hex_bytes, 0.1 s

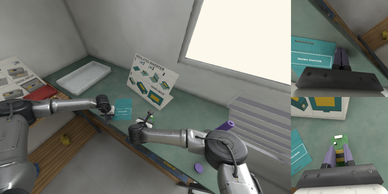R 14 577 282, 33 64 69, 90 0 -44, 23. L -259 641 351, 0 100 0, -100 0 -5, 0. Base. Head 27 50. Camera 653, 0 77 64, 100 0 0

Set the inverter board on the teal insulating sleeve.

800800800800800800DE2800800800800800800F25800800800800800
